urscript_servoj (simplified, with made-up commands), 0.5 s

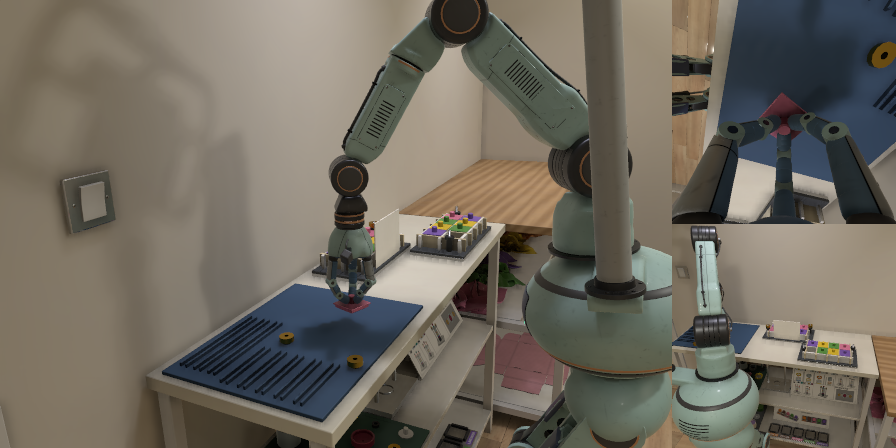R joints -28 31 113 -6 30 40, 384 216 77, 0 1 -100, 99 -13 0, 10, tips 0 -13 146, 12 7 146, -11 7 147. Torso joints 286. Base. Camera -110 1157 537, 47 -84 -28, -88 -48 -4
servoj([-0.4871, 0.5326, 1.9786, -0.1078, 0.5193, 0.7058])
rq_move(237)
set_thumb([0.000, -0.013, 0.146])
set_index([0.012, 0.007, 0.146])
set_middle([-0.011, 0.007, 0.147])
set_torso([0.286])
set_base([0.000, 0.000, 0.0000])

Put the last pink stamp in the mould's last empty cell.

servoj([-0.2318, 0.4172, 2.1530, -0.0643, 0.4585, 0.3547])
rq_move(255)
set_thumb([0.000, 0.001, 0.138])
set_index([-0.005, -0.004, 0.134])
set_middle([0.008, -0.005, 0.134])
